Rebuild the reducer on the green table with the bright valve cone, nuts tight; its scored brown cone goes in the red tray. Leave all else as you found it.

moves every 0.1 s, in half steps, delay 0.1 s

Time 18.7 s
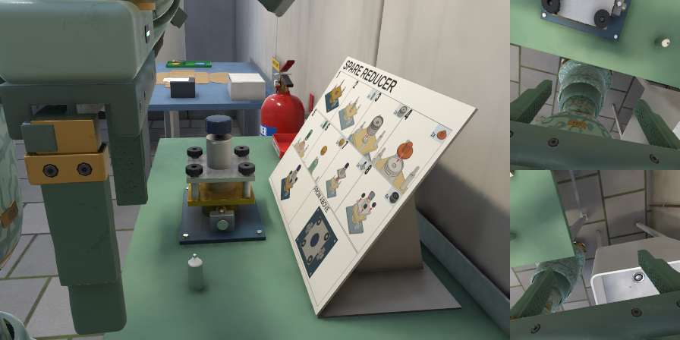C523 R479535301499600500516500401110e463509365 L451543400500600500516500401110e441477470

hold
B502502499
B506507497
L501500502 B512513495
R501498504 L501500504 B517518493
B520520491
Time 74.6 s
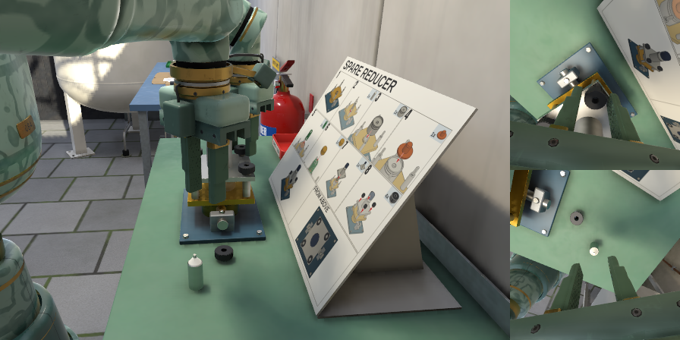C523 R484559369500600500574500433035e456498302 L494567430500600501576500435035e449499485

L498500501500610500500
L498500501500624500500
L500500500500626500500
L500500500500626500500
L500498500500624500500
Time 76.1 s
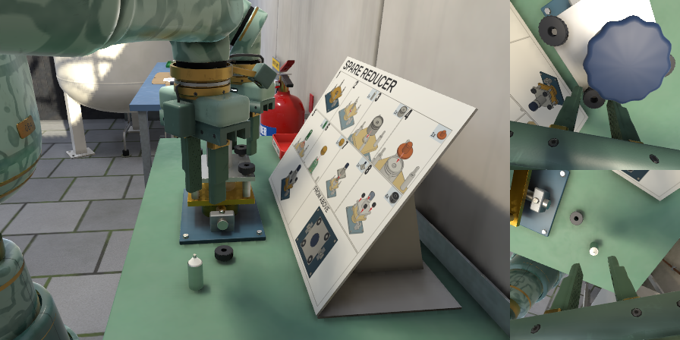C523 R484559369500600500574500433035e456498302 L494567430500600500425500566035e446509484

L498500501500626500500
L498500501500624500500
L498498501500624500500e493518494
L499498498500626500500
L497500499500626500500
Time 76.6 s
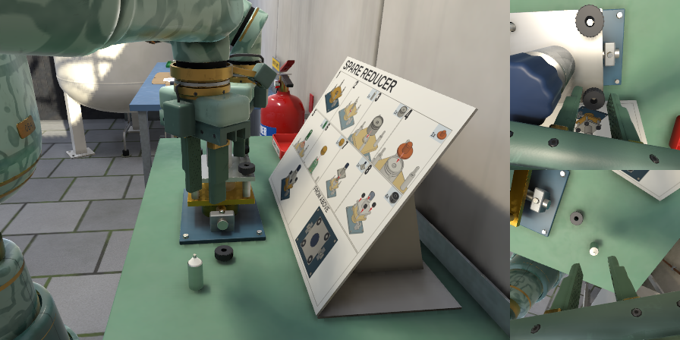C523 R484559369500600500574500433035e456498302 L494567430499600500526500597035e445513483

L500500500499624498500
L500500500500624500500
L498500501500598500500
L498498501500552500500
hold
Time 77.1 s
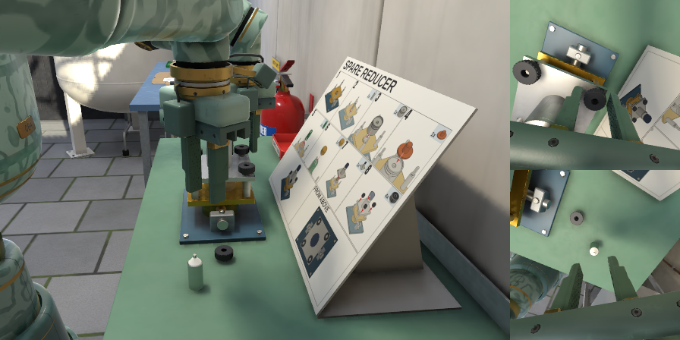C523 R484559369500600500574500433035e456498302 L493567430500600500597500524035e444516482

hold
hold
L500500500500498500465
hold
hold
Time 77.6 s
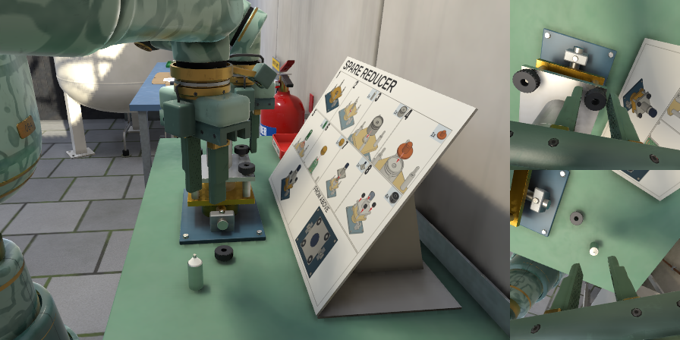C523 R484559369500600500574500433035e456498302 L493567430500600500598500518034e443516482

hold
L497498499500474500500
L497498499500426500500
L499498498500390500500
L499498498500378500500
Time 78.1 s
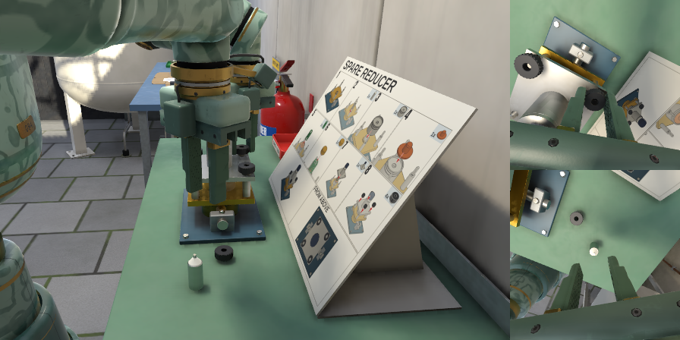C523 R484559369500600500574500433035e456498302 L493567430500600500591500540026e444515482

L499498498500376500500
L500498500499374498500
L500498500499374498500
L501498502500374500500
L503498501500374500500
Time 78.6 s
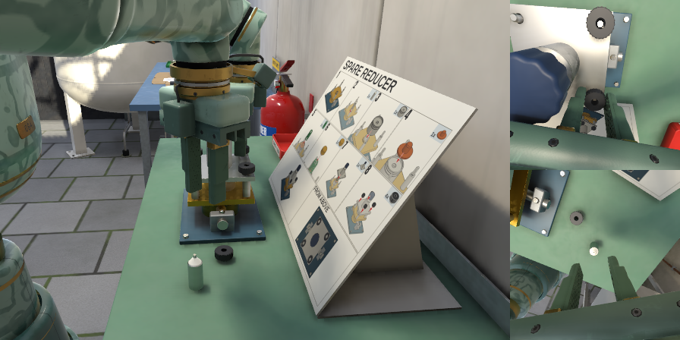C523 R484559369500600500574500433035e456498302 L493567430500600500493500600026e445512484

L501498502500374500500
L501498502499374498500
L501498504500376500500
L501498504500376500500
L500498504500374500500
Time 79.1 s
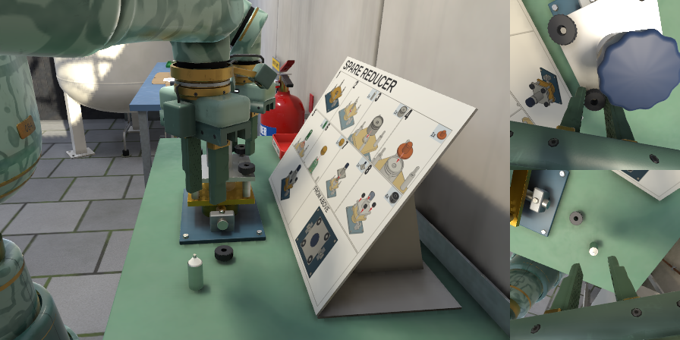C523 R484559368500600500574500433035e456498301 L493567429500600499407500537026e446509484

L500498504502374499500e501492504
L498498505502374499500
L498498505500374500500
L498498505500374500500
L495498504500376500500
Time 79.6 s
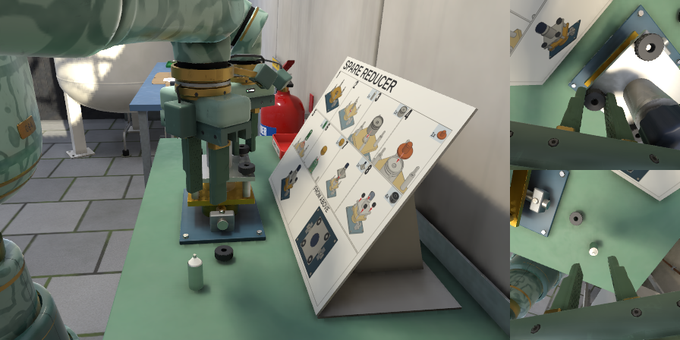C523 R484559368500600500574500433035e456498302 L494567429500600499419500441026e447506485

L495498504501376502500
L494498502501376502500
L494498502501374502500
L494498502500374500500
L494498500500374500500
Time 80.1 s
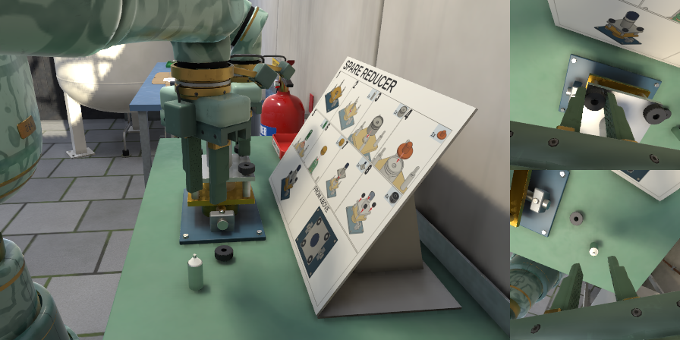C523 R484559369500600500574500433035e456498302 L494567430501600500529500404026e448502486

L496498500498402501510
L496498500498450501500
hold
hold
hold
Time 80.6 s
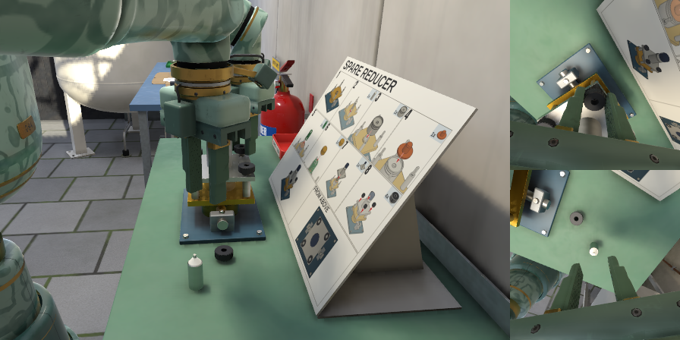C523 R484559369500600500574500433035e456498302 L494567430500600500576500435036e449499486

hold
L500500500500526500500
L500498500500574500500
L497498499500612500500
L498500501502624499500
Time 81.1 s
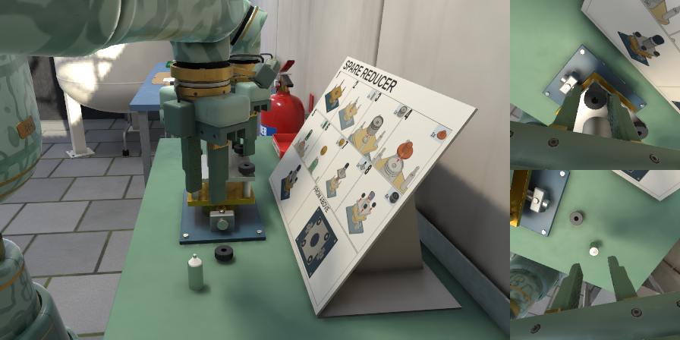C523 R484559369500600500574500433035e456498302 L494566430500600500550500413036e449500486

L498500501502624499500
L500500500500624500500
L500500500500626500500
L498500501502626499500
L498498501502626499500
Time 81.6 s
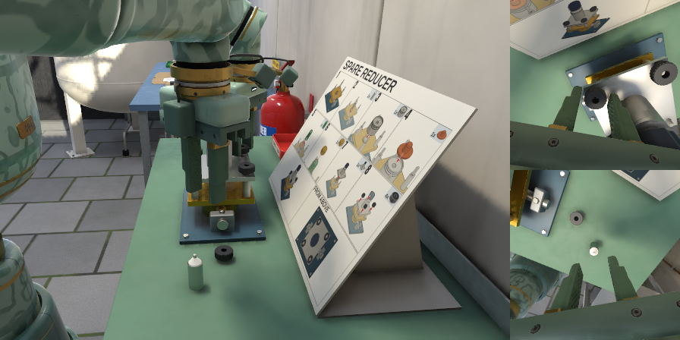C523 R484559369500600500574500433035e456498302 L494567430500600500443500418036e448504486

L497500499500624500500
L500500500500624500500
L500500500500626500500
L500498500502626499500
L500498500502624499500
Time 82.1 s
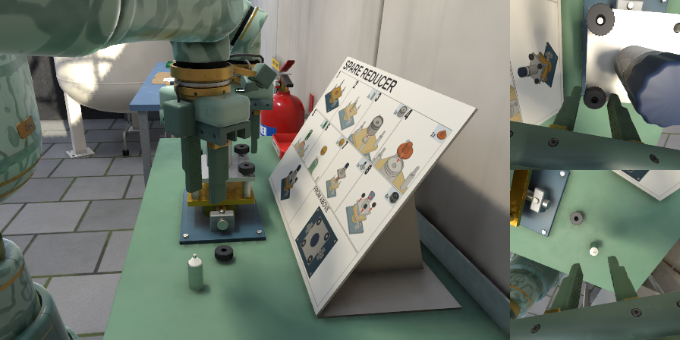C523 R484559369500600500574500433035e456498302 L493567430500600500401500516036e446508485

L498498501500624500500
L497500499500626500500
L498500501500626500500
L500500500500624500500
L500500500500624500500
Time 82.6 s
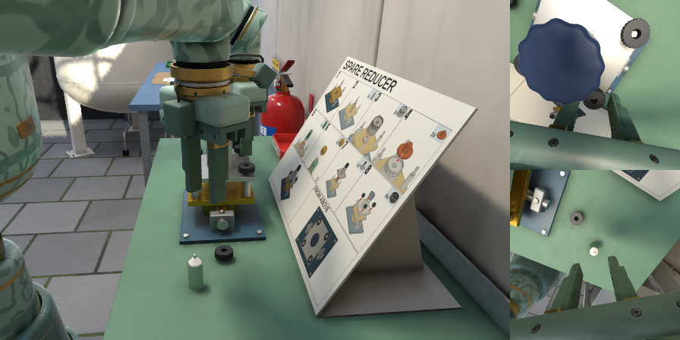C523 R484559369500600500574500433035e456498302 L493567430500600500471500596036e445511484

L499498498500626500500
L498498501500626500500
L498500501500624500500
L498500501500624500500
L500500500500626500500
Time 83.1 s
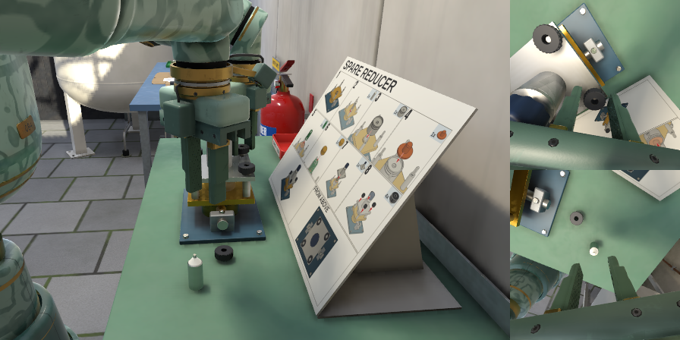C523 R484559369500600500574500433035e456498302 L493567430500600500574500568036e444514483

L500500500500598500500
L498500501500550500500
hold
hold
hold
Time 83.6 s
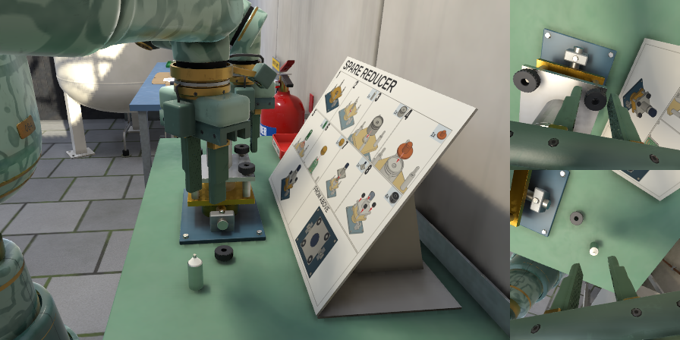C523 R484559369500600500574500433035e456498302 L493567430500600500598500518036e444516482

L500498500500500500464
hold
hold
hold
L497498499500474500500
L497498499500426500500e500500500
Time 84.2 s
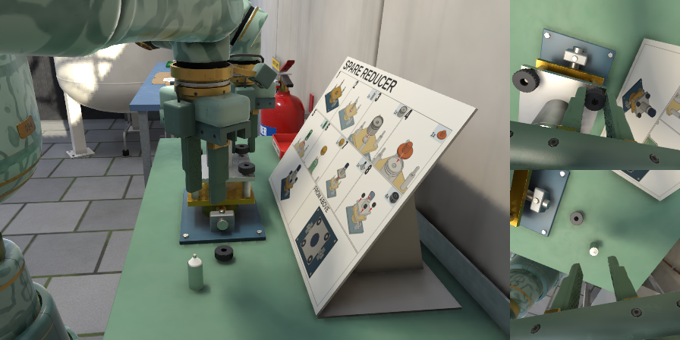C523 R484559369500600500574500433035e456498302 L494567430500600501598500518025e444515482

L497498499498390501500
L499498498499376498500
L500498500500374500500
L500498500500374500500
L500498500500374500500
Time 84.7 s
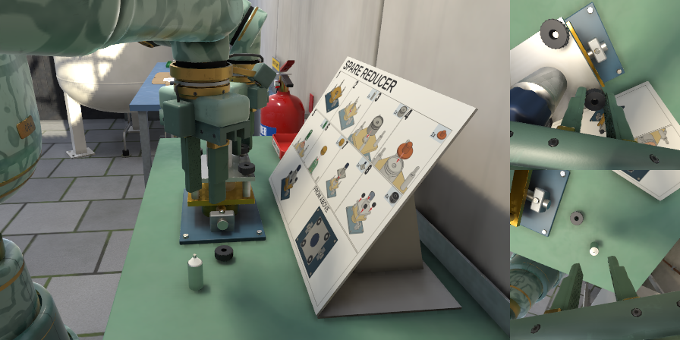C523 R484559369500600500574500433035e456498302 L493567430499600500547500588025e444514483

L501498502499374498500
L501498502500376500500
L501498502500376500500
L501498502500374500500
L501498504500374500500
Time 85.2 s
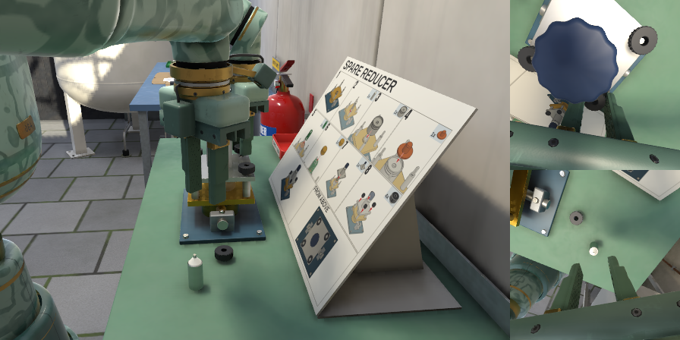C523 R484559368500600500574500433035e456498301 L493567429500600499441500581025e446511484

L500498504502374499500
L500498504502374499500
L500498504500376500500
L498498505500376500500
L498498505500374500500
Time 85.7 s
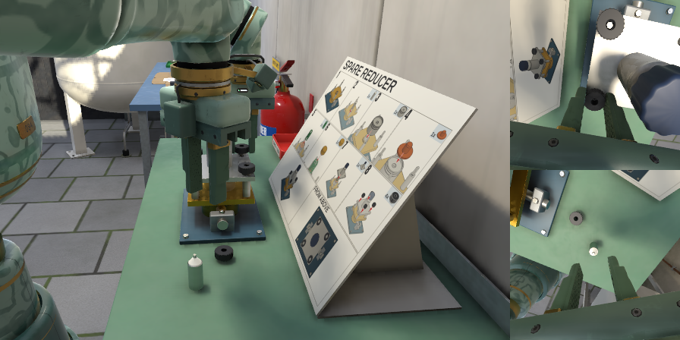C523 R484559368500600500574500433035e456498301 L494567429500600499402500482025e447507485

L497498503500374500500
L497498503500374500500
L495498504501374502500
L494498502501374502500
L494498502500376500500
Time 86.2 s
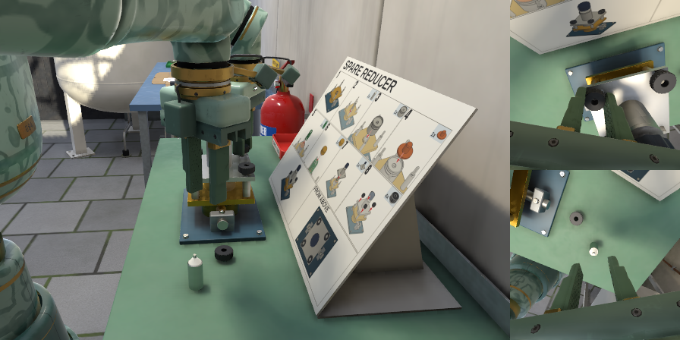C523 R484559369500600500574500433035e456498302 L494567430501600500474500403025e448503485

L494498502498376501500
L496498500498376501500
L496498500498402501510
L496498500498450501500
L497498499500484500500
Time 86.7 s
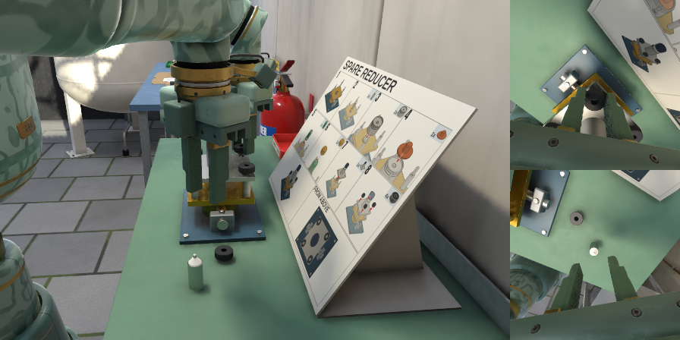C523 R484559369500600500574500433035e456498302 L494566430500600500571500430035e449498486

L498498501
L500498500500528500500
L498498501500576500500
L498500501500612500500e494524500
L498500501500624500500
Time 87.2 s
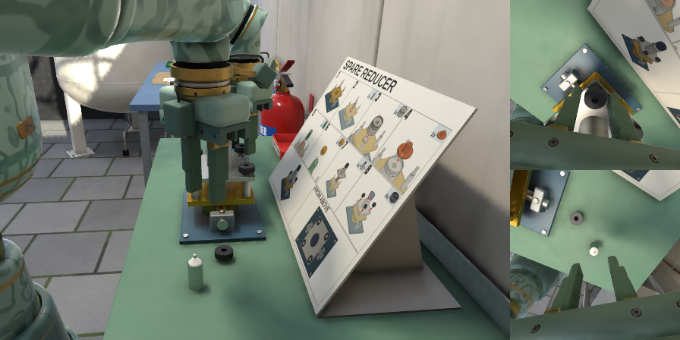C523 R484559369500600500574500433035e456498302 L493566430500600500558500419035e449499486

L500500500500624500500
L500500500500624500500
L500500500502626499500
L498500501502626499500
L500498500500626500500
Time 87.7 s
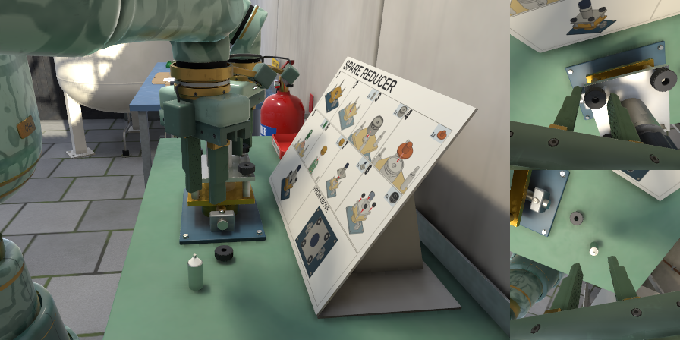C523 R484559369500600500574500433035e456498302 L494566430500600500453500412035e448504486

L498500501500624500500
L498500501500624500500
L498500501500624500500
L500500500500626500500
L500498500499626498500
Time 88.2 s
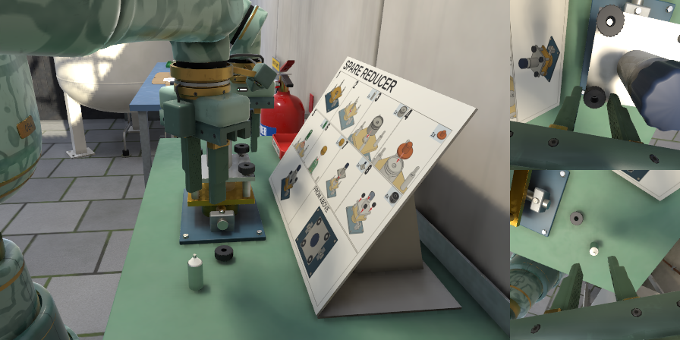C523 R484559369500600500574500433035e456498302 L493566430500600500400500504035e446508485

L500498500501626497500
L497500499502624499500
L497500499500624500500
L500500500500624500500
L500500500500626500500
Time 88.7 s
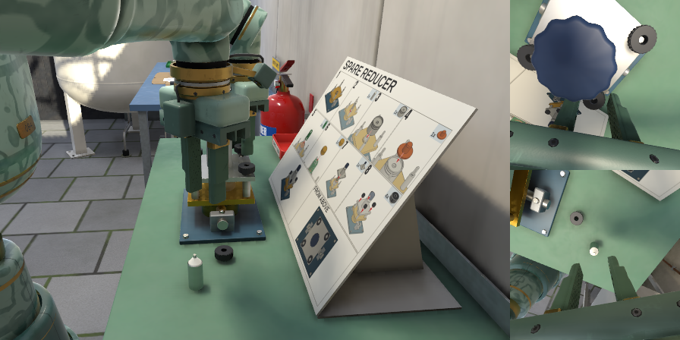C523 R484559369500600500574500433035e456498302 L493566430500600500460500592035e445511484

L500498500500626500500
L498498501500626500500
L498500501500624500500
L498500501500624500500
L500498500500624500500
